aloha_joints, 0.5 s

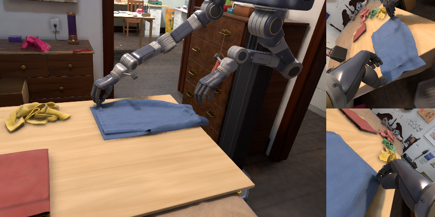R joints 8 51 -65 43 27 -26 24, 700 -25 44, 25 9 -96, 90 34 27, 0, tips 16 51 120, 22 58 126, 4 53 124, -12 50 122, -28 52 109. L joints 9 -47 -20 142 -19 -58 8, 266 163 122, 3 0 -100, -100 -6 -3, 45, tips 15 -17 124, 21 -77 125, 4 -77 125, -13 -77 121, -28 -79 109. Torso joints 604. Base. Camera 815 1025 568, -34 -82 -46, -94 34 9
[0.155, -0.822, -0.343, 2.486, -0.338, -1.021, 0.137, 0.47, 0.015, -0.017, 0.124, 0.021, -0.077, 0.125, 0.004, -0.077, 0.125, -0.013, -0.077, 0.121, -0.028, -0.079, 0.109, 0.148, 0.898, -1.134, 0.756, 0.468, -0.455, 0.426, 0.00, 0.016, 0.051, 0.120, 0.022, 0.058, 0.126, 0.004, 0.053, 0.124, -0.012, 0.050, 0.122, -0.028, 0.052, 0.109, 0.604, 0.000, 0.000, 0.000]

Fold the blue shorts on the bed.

[0.155, -0.821, -0.343, 2.486, -0.337, -1.021, 0.136, 0.47, 0.015, -0.017, 0.124, 0.021, -0.077, 0.125, 0.004, -0.077, 0.125, -0.013, -0.077, 0.121, -0.028, -0.080, 0.109, 0.118, 0.905, -1.129, 0.701, 0.482, -0.422, 0.420, 0.00, 0.016, 0.049, 0.120, 0.020, 0.051, 0.123, 0.005, 0.054, 0.124, -0.012, 0.056, 0.122, -0.028, 0.058, 0.109, 0.604, 0.000, 0.000, 0.000]
